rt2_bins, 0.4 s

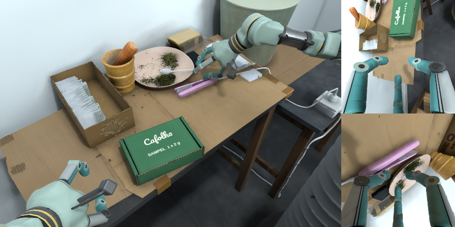R 687 -10 63, 56 37 -74, 62 41 67, 40, tips 0 -28 146, 24 14 146, -25 14 147. L 466 524 170, 53 -47 -71, -84 -41 -36, 51, tips 0 33 147, 29 -17 147, -29 -17 147. Base. Camera 179 539 619, 54 -43 -72, -64 -77 -2

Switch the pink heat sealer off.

0 128 128 121 128 128 128 183 128 128 128 128 128 128 128 128 128 128 128 128 128 128 128 164 128 128 128 128 128 128 128 128 128 128 128 128
